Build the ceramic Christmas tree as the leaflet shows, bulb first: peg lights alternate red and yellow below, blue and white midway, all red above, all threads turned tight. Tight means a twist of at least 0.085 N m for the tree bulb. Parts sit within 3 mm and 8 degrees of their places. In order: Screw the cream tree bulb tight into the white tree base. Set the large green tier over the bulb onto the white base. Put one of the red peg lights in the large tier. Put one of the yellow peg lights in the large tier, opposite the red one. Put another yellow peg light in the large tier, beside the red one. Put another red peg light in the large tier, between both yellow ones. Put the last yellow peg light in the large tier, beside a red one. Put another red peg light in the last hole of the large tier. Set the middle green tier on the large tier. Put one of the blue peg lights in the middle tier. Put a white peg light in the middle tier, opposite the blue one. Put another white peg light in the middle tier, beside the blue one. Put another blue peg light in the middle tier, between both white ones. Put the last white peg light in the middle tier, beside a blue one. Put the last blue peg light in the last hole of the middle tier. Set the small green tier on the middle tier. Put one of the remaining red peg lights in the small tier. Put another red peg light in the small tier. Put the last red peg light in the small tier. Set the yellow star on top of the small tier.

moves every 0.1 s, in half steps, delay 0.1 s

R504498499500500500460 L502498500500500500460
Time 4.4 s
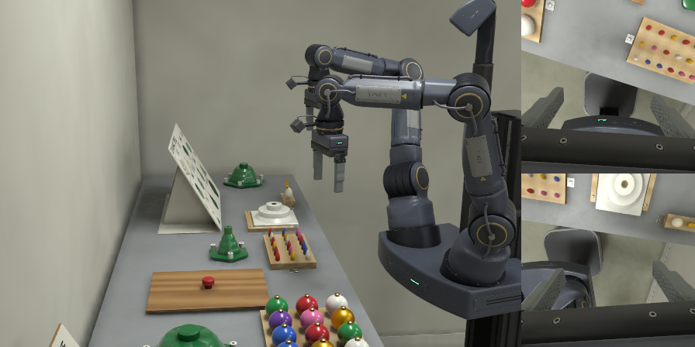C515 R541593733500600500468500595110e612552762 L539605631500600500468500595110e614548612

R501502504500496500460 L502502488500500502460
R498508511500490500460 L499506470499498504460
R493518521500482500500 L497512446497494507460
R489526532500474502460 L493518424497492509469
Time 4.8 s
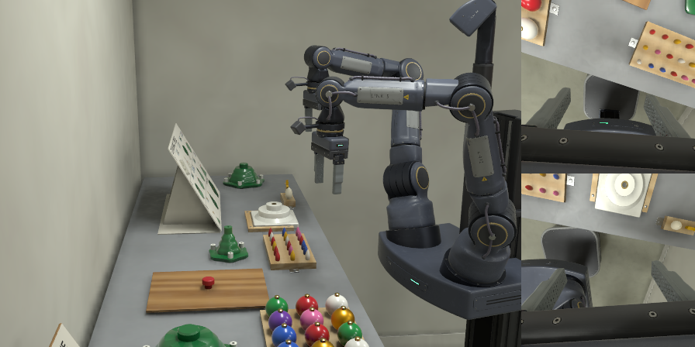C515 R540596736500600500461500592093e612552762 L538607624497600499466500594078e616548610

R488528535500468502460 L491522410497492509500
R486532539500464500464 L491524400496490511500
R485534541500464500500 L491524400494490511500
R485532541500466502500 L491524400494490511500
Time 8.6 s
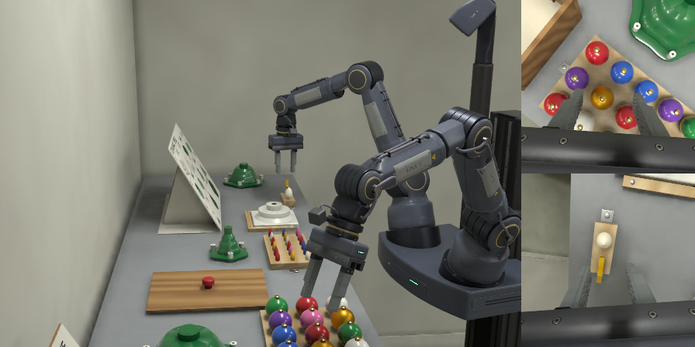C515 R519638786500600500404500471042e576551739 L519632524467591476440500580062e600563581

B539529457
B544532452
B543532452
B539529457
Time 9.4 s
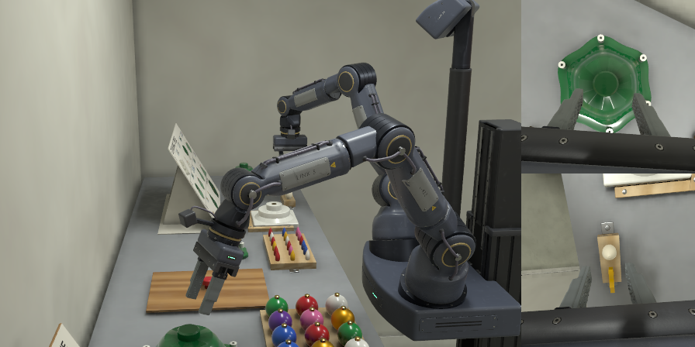C515 R522638781500600500400500492042e569551725 L466633525463592483458500591062e560563565

hold
hold
hold
hold
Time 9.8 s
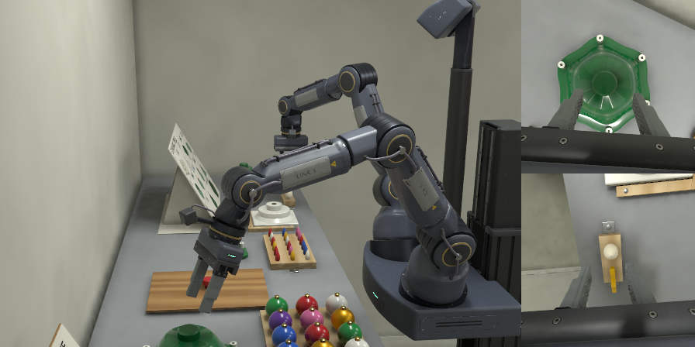C515 R523638782500600500400500492042e569551725 L467633525463591483458500591062e560563565

hold
R502500500
R500512500
R496526499
R498542498
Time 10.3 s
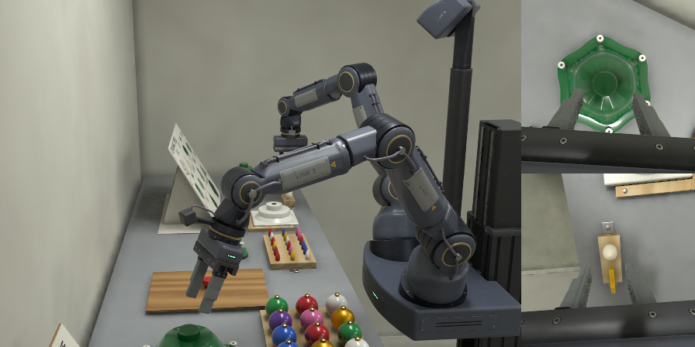C515 R522641782500600500400500492042e567552725 L467633525463591483458500591062e560563565

R500552498
R502550500
R500544500
R502540500
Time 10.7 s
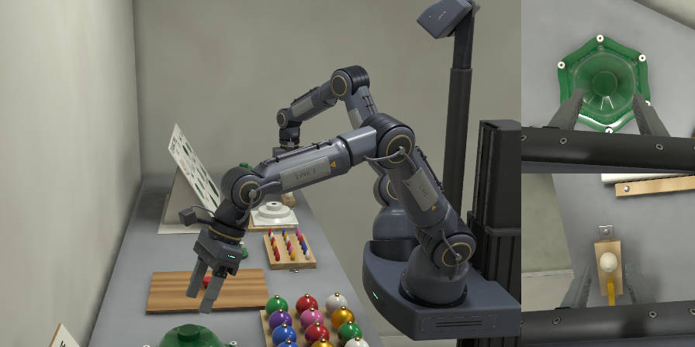C515 R522650781500600500400500492042e562554726 L467633525463591483458500591062e560563565

R502536500
R502524500
R502510500
R502502500
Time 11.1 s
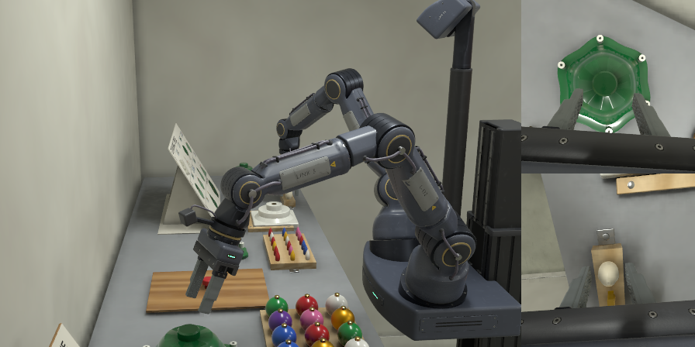C515 R522657781500600500400500492042e559556727 L467633525463591483458500591062e560563565

hold
hold
R502498500500500500479
hold
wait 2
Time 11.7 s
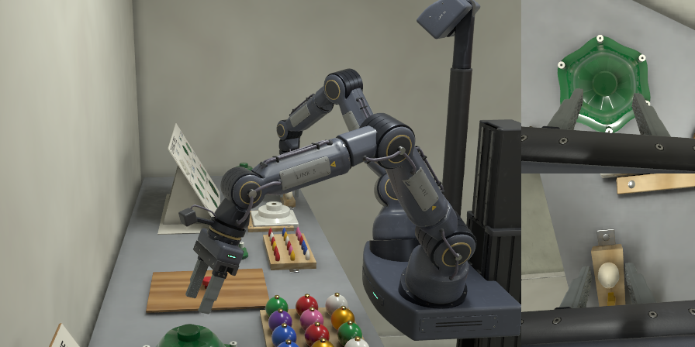C515 R522658781500600500400500492032e559556727 L467633525463591483458500591062e560563565

hold
hold
R502496500
R502482500
R501464496500498500500
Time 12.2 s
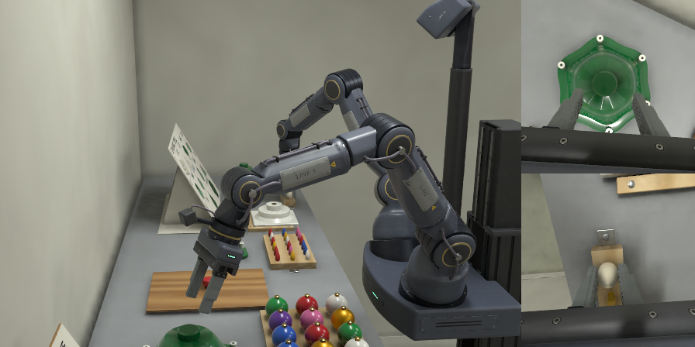C515 R522657781500600500400500492024e560556727 L467633525463591483458500591062e560563565

R496450478500488500500e526482484
R488446455500480500500
R483452432500474500500
R478464418500474500500
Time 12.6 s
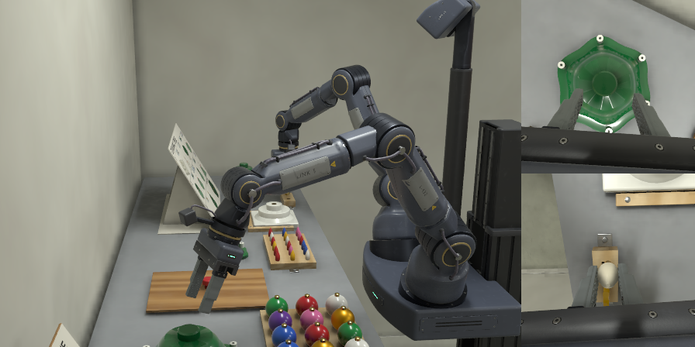C515 R519645772500600500402500478024e569551723 L467633525463591483458500591062e560563565

R477474413500474500500
R475476409500472500500
R475476411500472500500
R477476413498474500500
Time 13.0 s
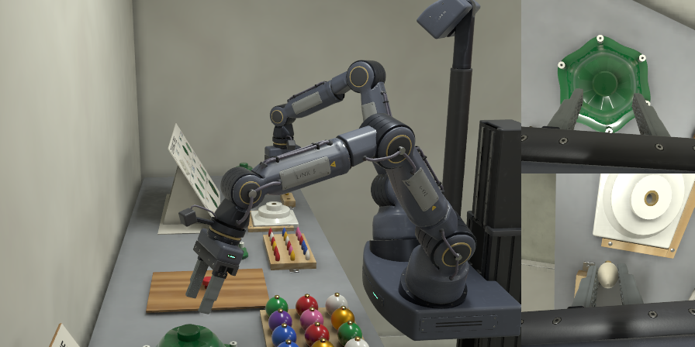C515 R514641755500600501408500461024e577548721 L467633525463591483458500591062e560563565

R477482413498476500500
R482490426500478500500
R487506449500482500500e485498482
R494520475500490500500e479500481
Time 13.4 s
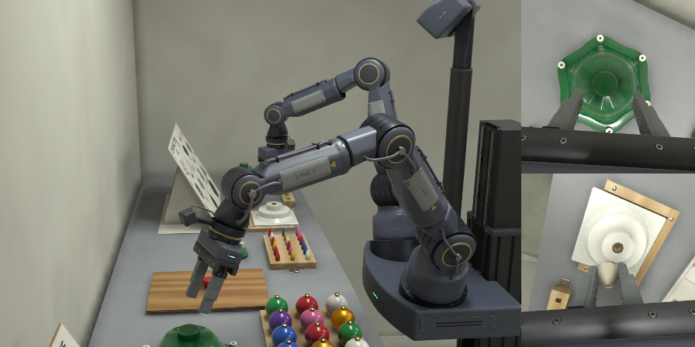C515 R509638738499600500417500445024e578547719 L467633525463591483458500591062e560563565

R499518492498496500500e485502492
hold
hold
hold
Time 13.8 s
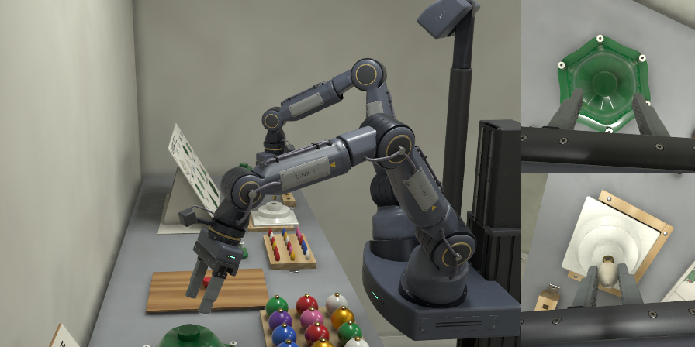C515 R508641736500600500418500442024e577547718 L467633525463591483458500591062e560563565

hold
hold
hold
R502500502
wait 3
R502498502500476500500
R502500502500456500500
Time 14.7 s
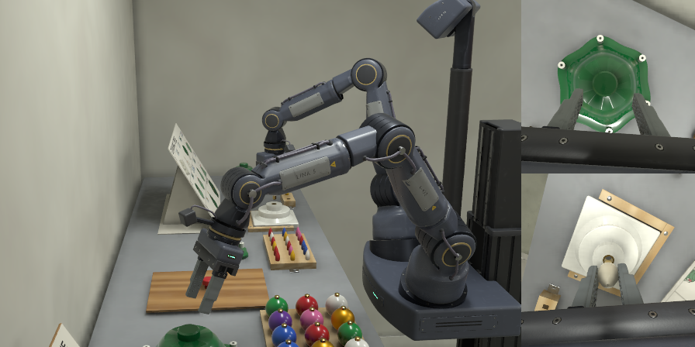C515 R508641736500600500420500441024e577547718 L467633525463591483458500591062e560563565

R500510502500466500500
R500520500
R500520500
R502514500
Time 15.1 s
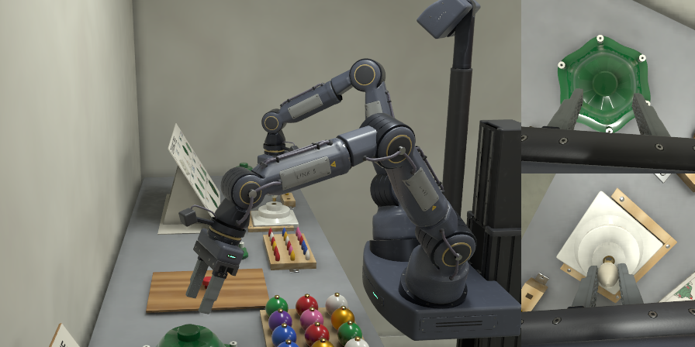C515 R508644736500600500433500426024e574548718 L467633525463591483458500591062e560563565

R504512499
R502510500
R500506500500500500497
hold
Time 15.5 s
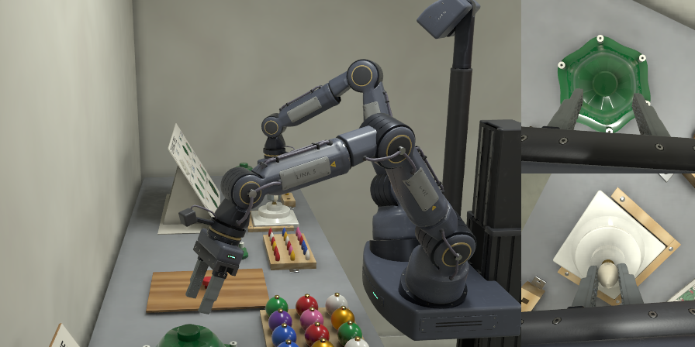C515 R508646736500600500433500426024e573548718 L467633525463591483458500591062e560563565

hold
hold
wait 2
R502504500500546500500
R502504500500590500500
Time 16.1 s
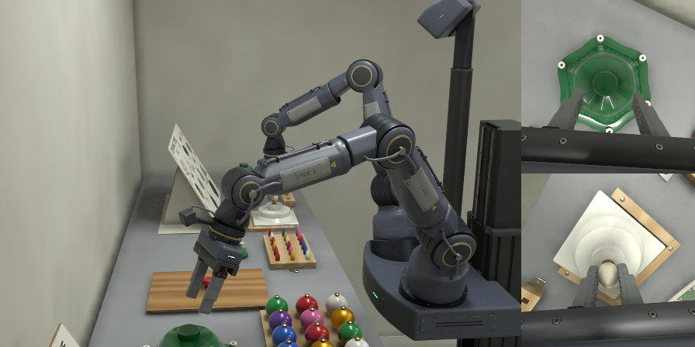C515 R508646736500600500423500436024e573548718 L467633525463591483458500591062e560563565

R502504500500604500500e488498476
R502504500500606500500
R500504500500608500500
R500504500500610500500e483500468
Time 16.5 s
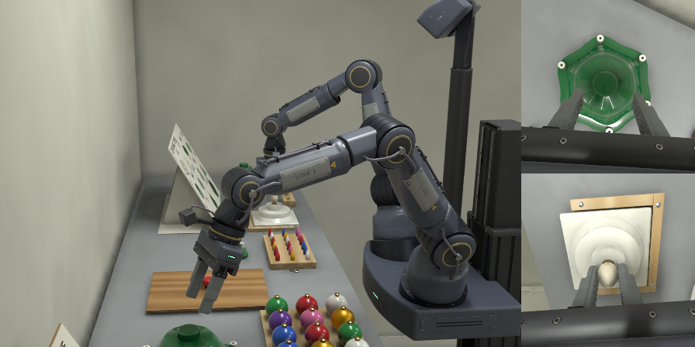C515 R508646736500600500400500509024e572547713 L467633525463591483458500591062e560563565

R500504500500610500500
R500504500500608500500
R500504500500610500500e476504455
R500504500500610500500
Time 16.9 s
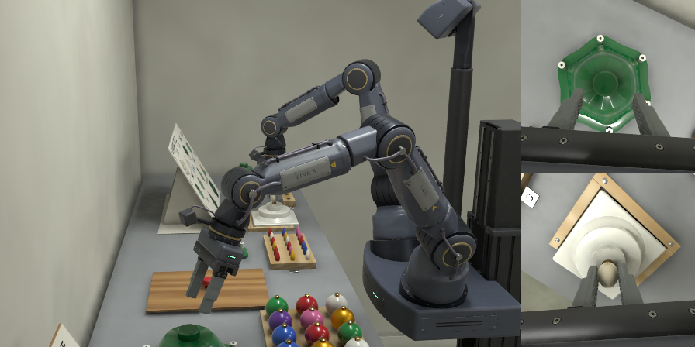C515 R508646736500600500439500579024e568547705 L467633525463591483458500591062e560563565

R500504500500608500500
R500504500500608500500e469512446
R500504500500606500500
R500502502500608500500
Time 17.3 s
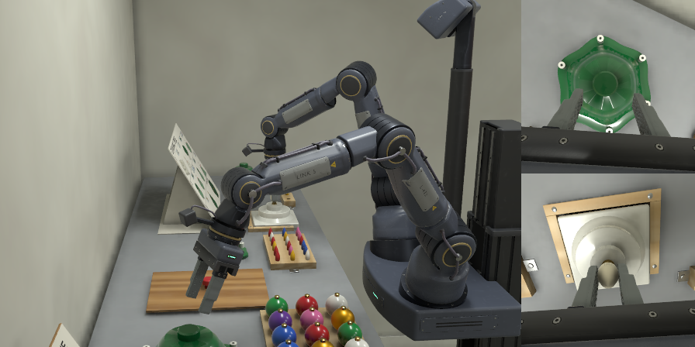C515 R508646736500600500515500599024e563549695 L467633525463591483458500591062e560563565

R500502502500610500500e460524442
R500502502502608500500
R500502502502608500500
R500502502500608500500
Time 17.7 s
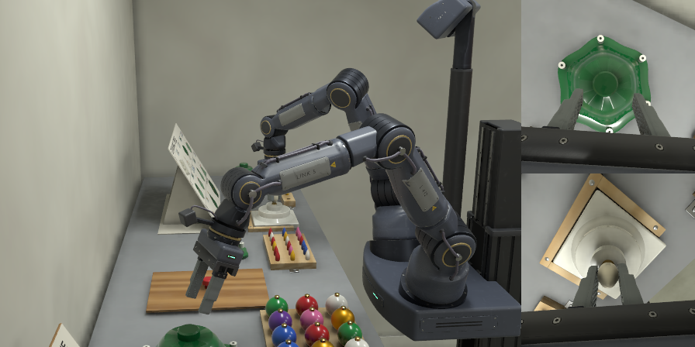C515 R508646736500600500588500548024e555554683 L467633525463591483458500591062e560563565

R500502502500608500500e457540450
R500502502500608500500
R500502502502606500500
R500502502502608500500
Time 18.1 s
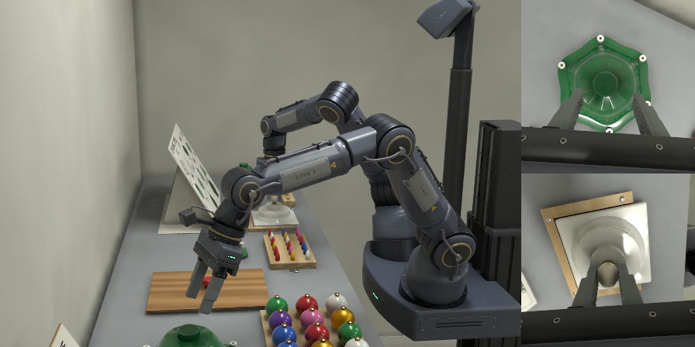C515 R508646736500600500598500479024e547563673 L467633525463591483458500591062e560563565

R500502502500608500500e459550462
R500502502500608500500
R500502502500608500500
R500500502500608500500e465550475
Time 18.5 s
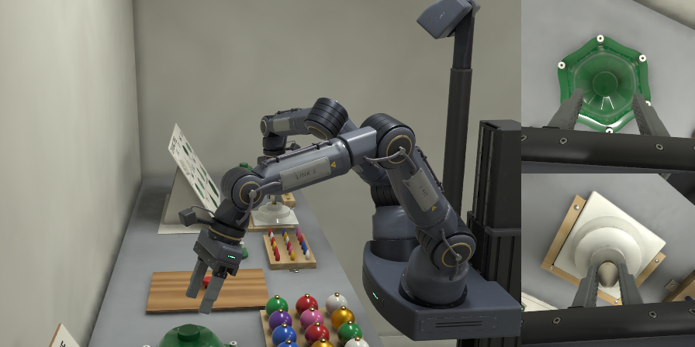C515 R508646736500600499543500410024e539572667 L467633525463591483458500591062e560563565

R502500502500610500500
R502500502502608500500
R502500502500608500500e471550485
R502500502500606500500
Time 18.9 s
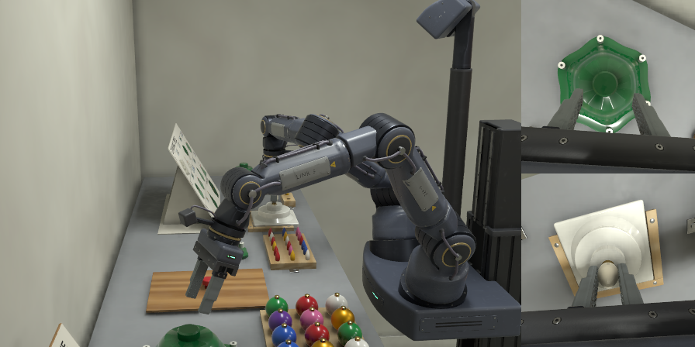C515 R508646736499600500473499404024e533583662 L467633525463591483458500591062e560563565

R502500502500608500500
R502500502500598500500e477542494
R502500502500560498500
hold
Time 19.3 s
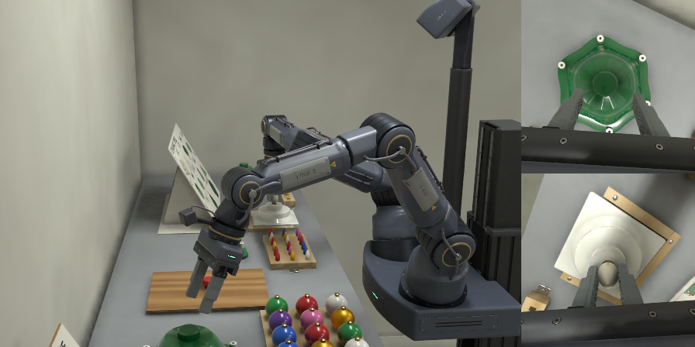C515 R508647736500600500418500442024e529591661 L467633525463591483458500591062e560563565

hold
hold
R502500502500500500508
hold
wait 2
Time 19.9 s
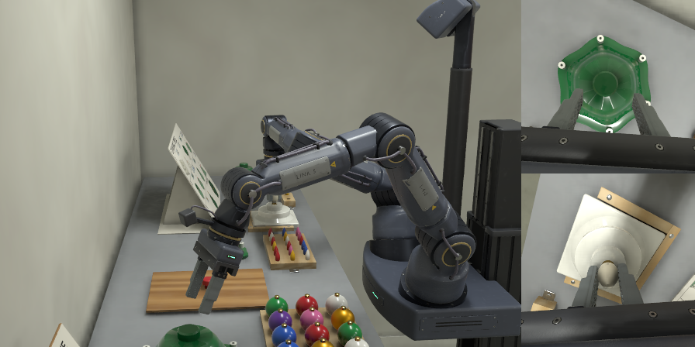C515 R508647736500600500418500442032e529591661 L467633525463591483458500591062e560563565

R500500502500476500500
R500498502500432500500
R502498500500404500500e521464505
R502498500500396502500
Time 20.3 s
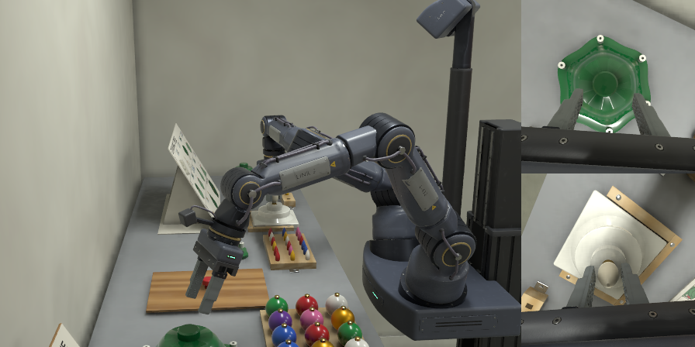C515 R508647736500600500442500419032e531585662 L467633525463591483458500591062e560563565

R502500500500392500500e524460508
R502500502500392500500
R502498502500396500500e525460514
R502498502500394502500
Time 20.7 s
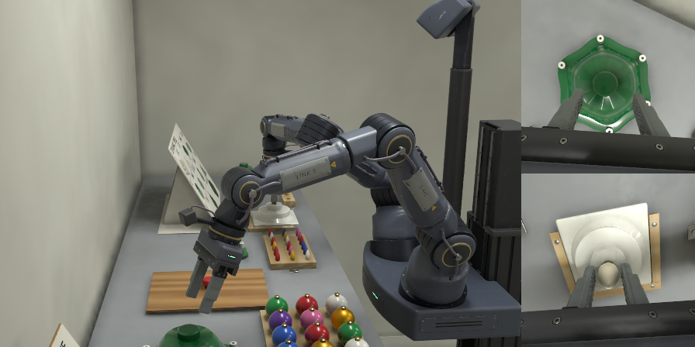C515 R508647736500600500519500402032e537576665 L467633525463591483458500591062e560563565

R500500500500392502500
R502500500500394500500e526460524
R502498502500392500500
R502498502500396500500
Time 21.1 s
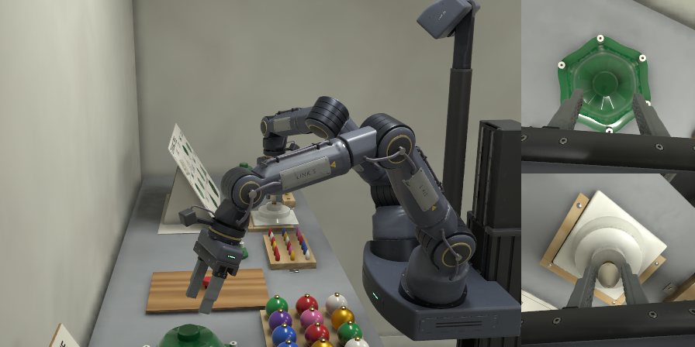C515 R508647736500600500585500447032e544566670 L467633525463591483458500591062e560563565

R502498502500394500500e532460535
R502498500500396500500
R500500502500394500500
R500500502500394500500e532468545
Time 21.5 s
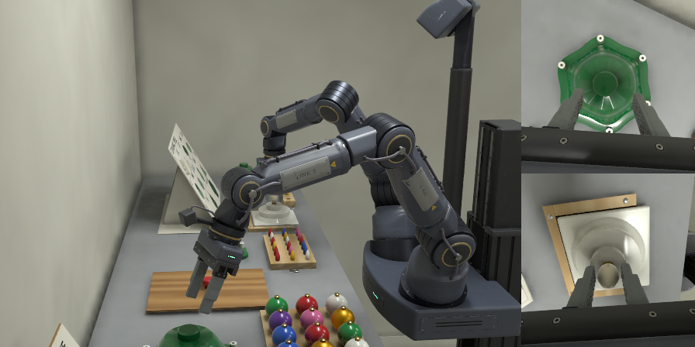C515 R508647736500600500597500524032e552557679 L467633525463591483458500591062e560563565

R502498502500392500500
R502498500500392500500
R502498500500394500500e533478549
R502498502500396500500
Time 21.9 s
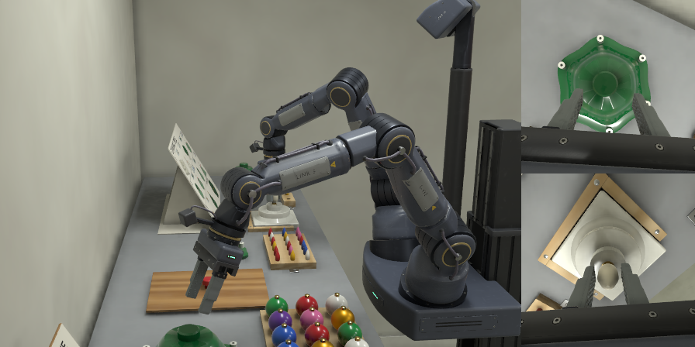C515 R508647736500600500548500588032e560551690 L467633525463591483458500591062e560563565

R502498502500396500500
R502500502500394500500e524488549
R502500500500394500500
R502498500500394500500
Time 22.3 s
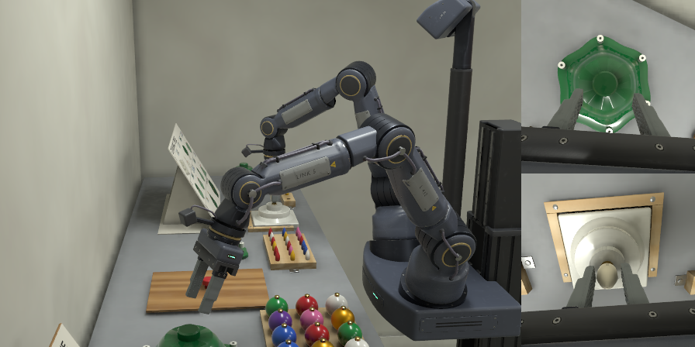C515 R508647736500600500470500596032e566548702 L467633525463591483458500591062e560563565

R502498500500392500500e519496541
R502500502500394500500
R502500500498394500500
R502498500498394500500e511500529
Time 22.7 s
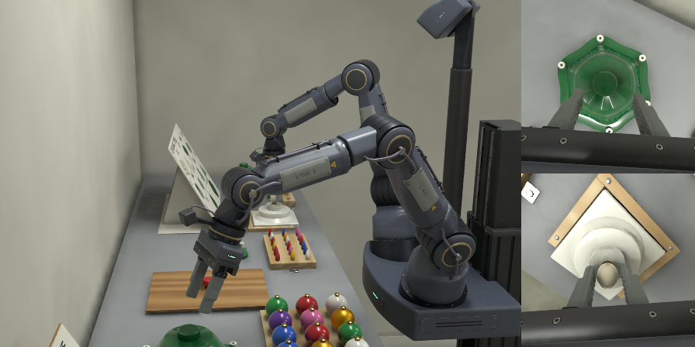C515 R508647736500600500410500543032e570547711 L467633525463591483458500591062e560563565

R502498502500396502500
R502498500500396502500
R502498500500396500500
R502500500500394500500
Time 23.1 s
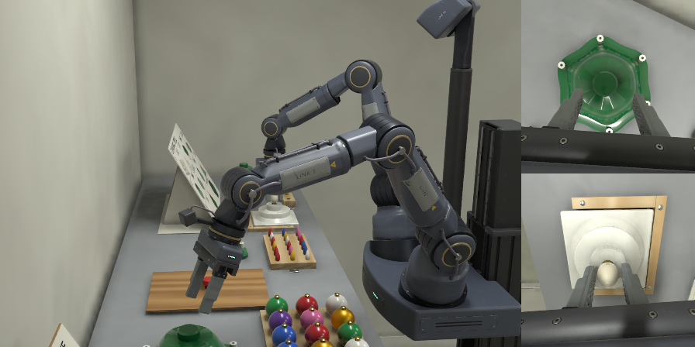C515 R508646736500600500406500465032e573548717 L467633525463591483458500591062e560563565

R502500502500418500500e501502506
R502498502500460500500
hold
hold
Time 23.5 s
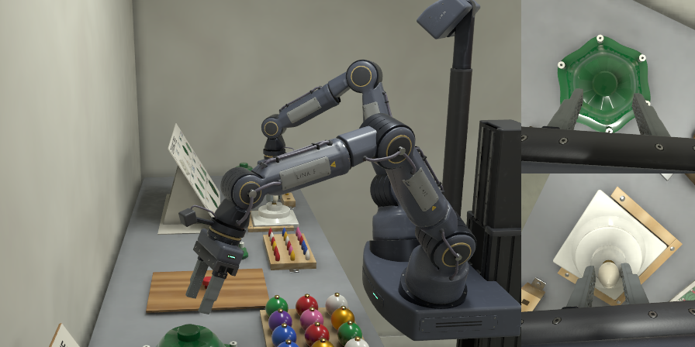C515 R508646736500600500433500425032e573548718 L467633525463591483458500591062e560563565

R502500502500502500490
hold
hold
hold
